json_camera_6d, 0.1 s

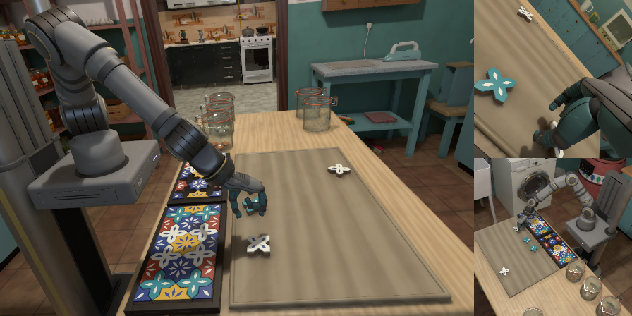R 28 118 611, 8 88 47, 100 -9 -1, 23, tips 12 15 105, 13 64 106, 6 37 62. Base. Camera 1223, -8 -89 -44
{"arm": {"position": [0.028, 0.118, 0.611], "rotation": [-0.035, -0.470, 0.882, 0.996, -0.089, -0.008], "gripper": 0.023, "thumb": [0.012, 0.015, 0.105], "index": [0.013, 0.064, 0.106], "middle": [0.006, 0.037, 0.062]}, "base": [0.000, 0.000, 0.000]}

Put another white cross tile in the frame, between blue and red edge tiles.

{"arm": {"position": [0.040, 0.142, 0.579], "rotation": [0.049, -0.452, 0.891, 0.995, -0.057, -0.083], "gripper": 0.023, "thumb": [0.012, 0.015, 0.105], "index": [0.013, 0.063, 0.106], "middle": [0.006, 0.037, 0.061]}, "base": [0.000, 0.000, 0.000]}
